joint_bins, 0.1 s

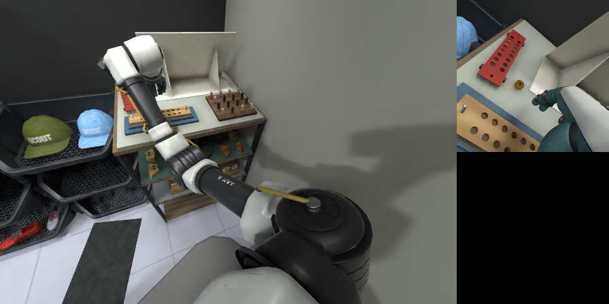R joints 64 0 79 -14 -100 15, 665 -265 102, 0 0 -100, 93 -37 0, 96, tips 15 -12 123, 24 106 124, 6 106 125, -10 41 72, -21 37 71. Torso joints 244. Base. Head -46 45. Camera 110 -61 456, 40 -51 -76, -71 -70 9

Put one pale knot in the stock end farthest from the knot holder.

128 128 128 128 128 128 255 128 128 128 128 128 128 128 128 128 128 128 128 128 128 128 128 128 128 128 128 128
